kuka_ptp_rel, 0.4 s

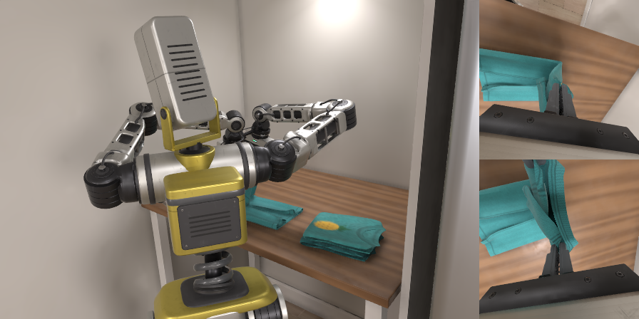R joints 122 63 -117 111 -78 74 100, 441 -267 949, 18 14 -97, 81 54 23, 4. L joints 112 -17 -99 78 102 -85 37, 366 -154 949, 22 8 -97, 81 55 22, 4. Torso joints 338. Base. Camera -887 102 1424, 93 -22 -31, -25 -97 -6

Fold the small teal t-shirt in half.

R: PTP_REL {A1 -1.70, A2 -4.12, A3 1.05, A4 -2.49, A5 1.29, A6 -0.95, A7 -1.54}
R: GRIP(1.4)
L: PTP_REL {A1 -0.11, A2 2.47, A3 -0.47, A4 1.76, A5 0.06, A6 -0.44, A7 1.73}
L: GRIP(0.5)
SET_base({forward 0.0, left 0.0, turn_left -2.69})
